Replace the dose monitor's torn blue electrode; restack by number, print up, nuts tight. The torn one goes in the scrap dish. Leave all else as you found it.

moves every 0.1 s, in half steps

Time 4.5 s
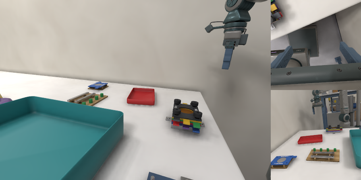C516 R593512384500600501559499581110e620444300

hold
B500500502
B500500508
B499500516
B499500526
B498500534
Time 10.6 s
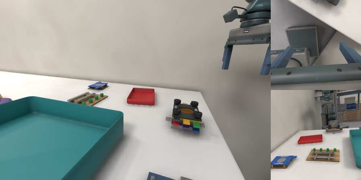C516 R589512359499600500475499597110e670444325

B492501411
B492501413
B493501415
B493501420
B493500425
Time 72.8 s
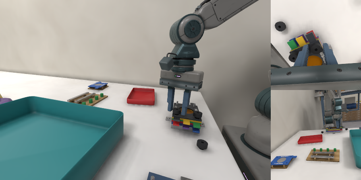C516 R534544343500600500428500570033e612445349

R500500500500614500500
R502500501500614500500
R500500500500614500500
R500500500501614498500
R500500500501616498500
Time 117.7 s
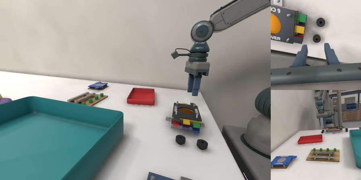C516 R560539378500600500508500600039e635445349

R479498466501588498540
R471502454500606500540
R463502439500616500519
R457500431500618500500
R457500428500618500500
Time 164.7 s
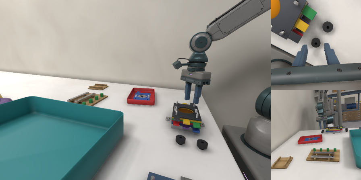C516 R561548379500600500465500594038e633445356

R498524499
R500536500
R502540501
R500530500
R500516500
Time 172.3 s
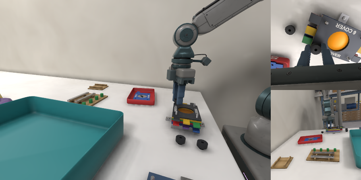C516 R541544365500600500510500400024e618444351

hold
hold
hold
R500500500500474500510
R500500500500446500509
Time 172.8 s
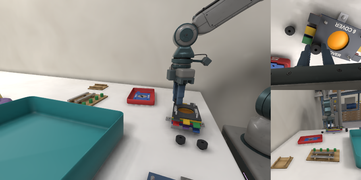C516 R541544365500600500517500401034e618444351

R500500500500416500500
R500500500500398500500
R500500500500388500500
R500500500499386502500
R500500500499384502500
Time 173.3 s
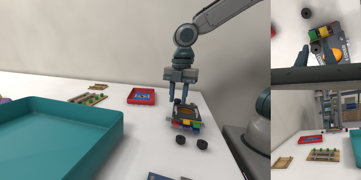C516 R541544365500600500588500452033e618444351

R500500500498384499500
R500500500498384499500
R500500500500386500500
R500500500499386502500
R500500500500386500500
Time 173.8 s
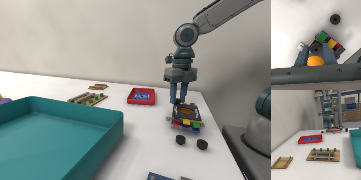C516 R541544365500600500592500538033e618444351

R499500502498386499500
R500500500498386499500
R500500500499386502500
R500500500499384502500
R500500500500384500500
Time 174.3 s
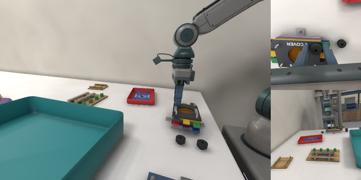C516 R541544365500600500509500600033e618444351

R500500500500386500500
R500500500500386500500
R502500501500386500500
R500500500498384499500
R500500500498384499500
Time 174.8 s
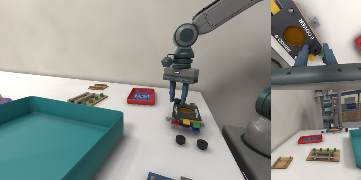C516 R541544365500600500421500562033e617444351

R500500500500386500500
R500500500499386502500
R500500500499386502500
R500500500500386500500
R500500500500386500500
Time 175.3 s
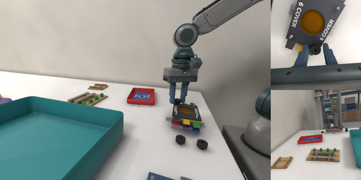C516 R541545365500600500402500478033e617444351

R500500500498388499500
R500500503497404500500
R500500500499428502484
R500498500500482500500
R500498500500534500500
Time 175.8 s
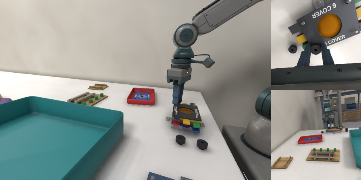C516 R541545366501600500435500424024e617444351

R498500499500580500500
R498500499502604501500
R498500499503614500500
R498500499501616498500
R498500499501616498500
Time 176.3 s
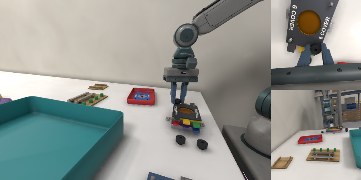C516 R541545366500600500400500503024e617444351

R498500499500616500500
R498500499500616500500
R498500499500616500500
R497500497501616498500
R497500497501616498500
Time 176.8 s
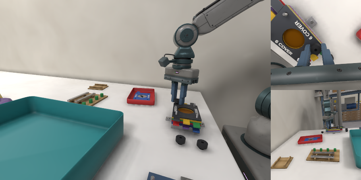C516 R542545366500600500440500580024e618444351

R496500499503616500500
R496500499502616501500
R496500499502616501500
R497500500502616501504
R497500500502616501500
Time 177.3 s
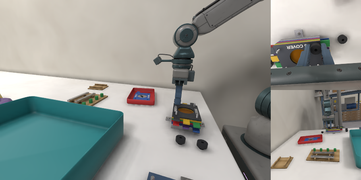C516 R542545365501600500543500590024e617444351

R497500500502616501500
R497500500502616501500
R497500500503616500500
R497500500503616500500
R497500500503616500500
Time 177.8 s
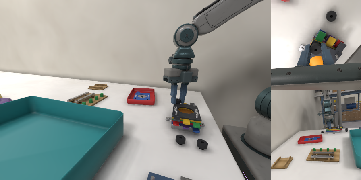C516 R542545365500600500599500513024e617444351

R497500500502616501500
R499500502500616500500
R499500502500616500500
R499500502501614498500
R499500502501614498500
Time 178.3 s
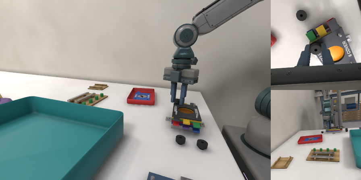C516 R541545365500600500565500424024e617444351

R499500502501612498500
R500500500502598501500
R500500500502576501500
R500500500500544500500
hold
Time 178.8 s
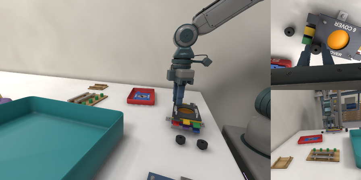C516 R541545365500600500506500400024e617444351

hold
hold
R500500500500474500510
R500500500500446500509
R500500500500416500500
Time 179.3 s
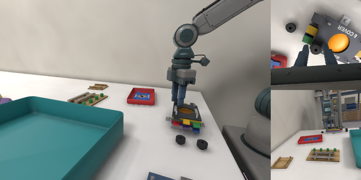C516 R541545365500600500529500404033e617444351

R500500500500398500500
R500500500500386500500
R500500500498384499500
R500500500498386499500
R500500500500386500500
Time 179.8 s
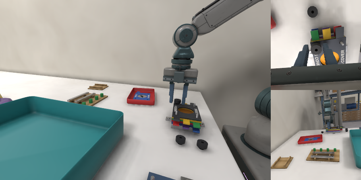C516 R541545365500600500595500470033e617444351

R500500500499386502500
R500500500497384500500
R500500500498386499500
R500500500500386500500
R500498500500386500500
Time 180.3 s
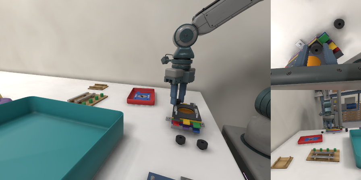C516 R541545365500600500577500563033e617444351

R502500501499384502500
R500500500498384499500
R500500500500386500500
R500500500500386500500
R500500500499386502500
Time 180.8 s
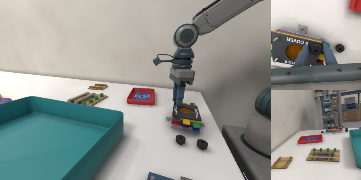C516 R541545365500600500489500599033e617444351

R500500500498386499500
R500500500498386499500
R500500500500384500500
R500500500499384502500
R500500500499386502500
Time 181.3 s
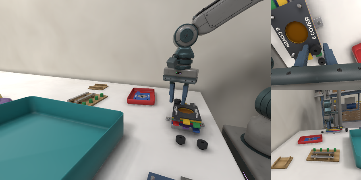C516 R541545365500600500411500545033e617444351

R500500500500386500500
R502500501500386500500
R500500500500384500500
R500500500498386499500
R500500500498388499500
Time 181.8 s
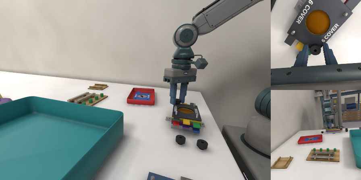C516 R541545365501600500413501450033e617444351

R500500500499404502500
R499500502499430502484
R502498501500482500500
R500500500500534500500
R498500499500580500500
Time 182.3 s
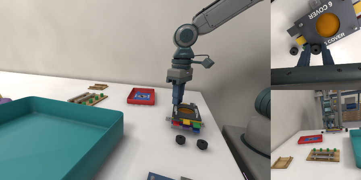C516 R541545366500600500426500433024e617444351

R498500499500604500500
R498500499501614498500
R498500499503616500500
R498500499503614500500
R498500499500614500500
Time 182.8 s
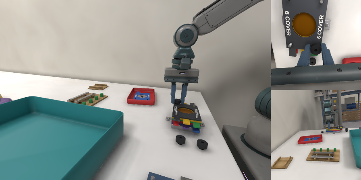C516 R542545366500600500403500523024e617444351

R498500499500616500500
R498500499500616500500
R498500499500616500500
R498500499501616498500
R497500500501616498500
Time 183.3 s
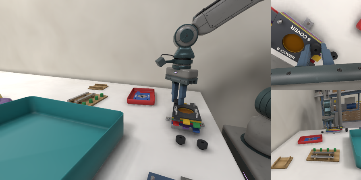C516 R542545365500600500466500594024e617444351

R497500500501614498500
R497500500502616501500
R497500500502616501504
R497500500502616501500
R497500500503616500500
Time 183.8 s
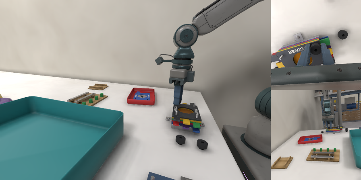C516 R542545365500600499560500580024e617444351

R497500500503616500500
R497500500503614500500
R497500500502614501500
R497500500502616501500
R497500500501616498500
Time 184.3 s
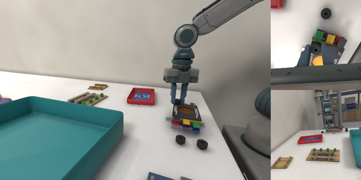C516 R541545365500600500600500493024e617444351

R497500500501616498500
R497500500503616500500
R497500500502616501500
R497500500502616501500
R497500500502612501500
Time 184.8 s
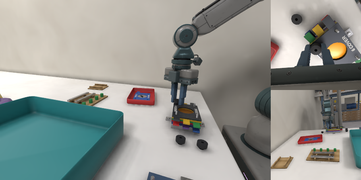C516 R541545365500600500557500418024e617444351

R498500499502596501500
R498500499502576501500
R500500500500544500500
R500500500500518500500
hold
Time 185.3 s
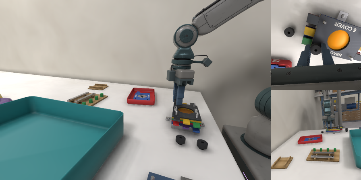C516 R541545365500600500506500400024e617444351

hold
R498500499500476500510
R498500499500448500509
R500500500500418500500
R502500501500400500500
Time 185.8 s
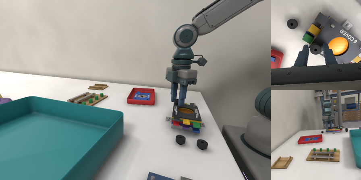C516 R541545365500600500545500411033e617444351

R502500501500390500500
R500500500499388502500
R500500500497388500500
R500500500498388499500
R499500502500388500500
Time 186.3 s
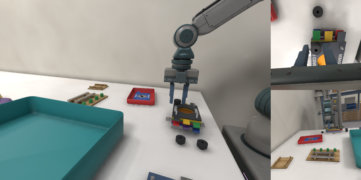C516 R541545365500600500599500486033e617444351

R500500500500388500500
R500500500500390500500
R500500500498390499500
R500500500497388500500
R500500500497388500500
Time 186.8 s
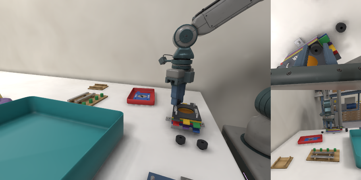C516 R541545365500600500568500574033e617444351

R500500500500388500500
R500500500500388500500
R500500500500388500500
R500500500499392502500
R500500500500406500500
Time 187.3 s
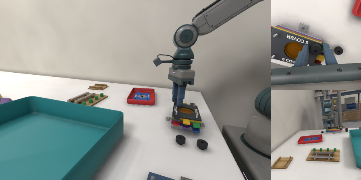C516 R541545365500600500480500598033e617444351

R500500500500430500478
R500500500500482500500
R500500500500536500500
R500500500500580500500
R500500500500602500500
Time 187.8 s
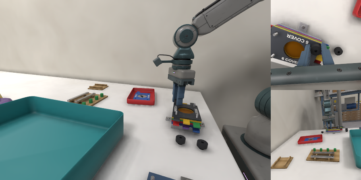C516 R541545365500600500495500600023e617444351

R500500500500610500500
R500500500501612498500
R500500500501614498500
R500500500501614498500
R500500500501614498500
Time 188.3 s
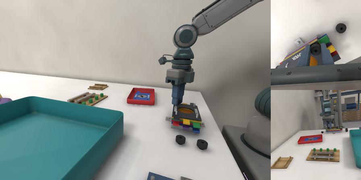C516 R541545366500600499580500561023e617444351

R498500499503614500500
R498500499503614500500
R498500499501610498500
R498500499500596500500
R498500499500576500500
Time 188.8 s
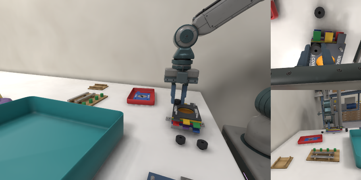C516 R542545365500600500597500476024e617444351

R498500499500546500500
hold
hold
hold
R497500500500526500500
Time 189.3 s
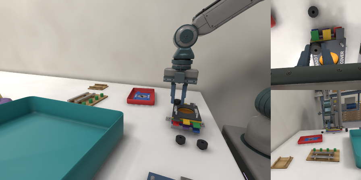C516 R541545365500600500593500463024e617444351

R497500500500550500500
R499500502500562500500
R499500502500558500500
R499500502502540501500
hold
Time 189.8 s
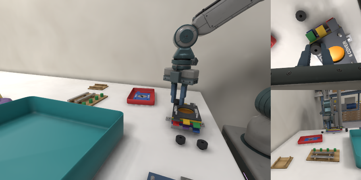C516 R541545365500600500571500430022e617444351

hold
hold
R500488500500480500515
R499476502500452500500
R500470500500416500500
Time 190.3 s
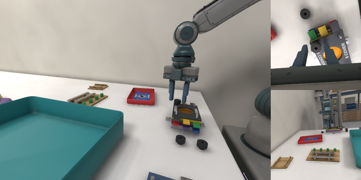C516 R541542365500600500583500445037e618444351

R500474503500390500500
R505486512500376500500
R512496526500374500500
R519500543498374499500
R522500554498372499500
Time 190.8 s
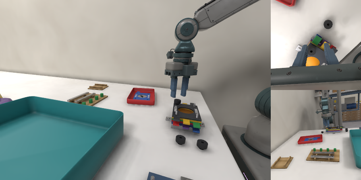C516 R544540372500600500589500546037e621444351

R525502559500372500500
R524508555499372502500
R519524543500372500500
R511540530500376500500
R507540514500398500500
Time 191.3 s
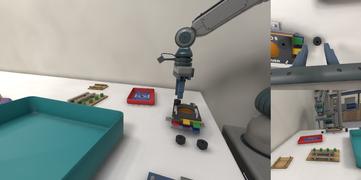C516 R548545383500600500501500600037e620444352

R503530505500426500500
R502516501500458500500
hold
R500500500
hold
hold
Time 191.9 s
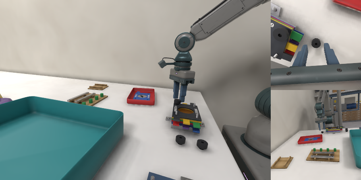C516 R548548383500600500476500597037e618444353

R500516500
R500530500
R500540500
R500536500
R502524501
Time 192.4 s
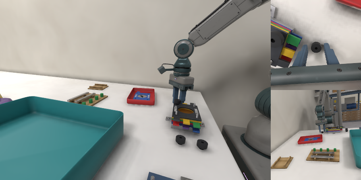C516 R548555383500600500476500597037e613445353

hold
R500500500
R500500500500500500477
hold
hold
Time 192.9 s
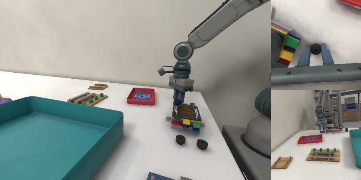C516 R548556383500600500476500597024e612445354

hold
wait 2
R500486500500482500500
R498470499500460500500
R498448496500430500500
R497434492500406500500
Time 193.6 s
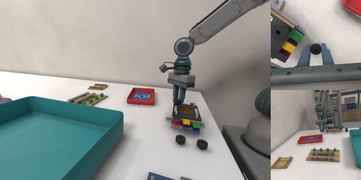C516 R548551383500600500452500588024e616444353

R490428472500392500500
R481432449500388500500
R469454420500386500500
R462476401498386499500
R458492387498388499500
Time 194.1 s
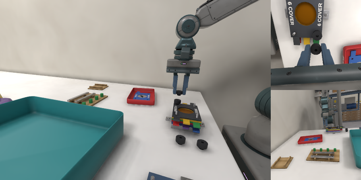C516 R543537368500600501401500511024e622444351

R458498387497388500500
R463500399497388500500
R469502417497388500500
R479508445499390502500
R489516470499394502500
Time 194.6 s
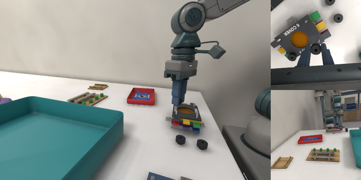C516 R535537345500600501435500424024e616444349

R496520489500414500500
R497518497498440499500
R500512500500468500500
hold
R502500501
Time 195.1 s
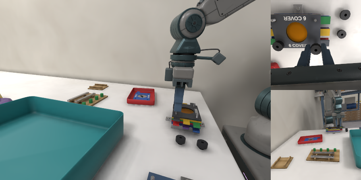C516 R534541343500600501477501403024e614445348

hold
hold
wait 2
R500502500
R500502500500502500500
R500506500500512500500
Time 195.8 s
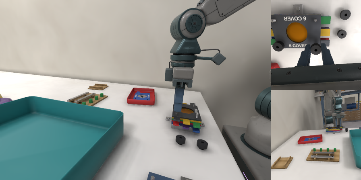C516 R534541343500600501475501403024e613445348

R500510500500522500500
R502512501500528500500
R500512500500530500500
R500512500500530500500
R500512500500528500500
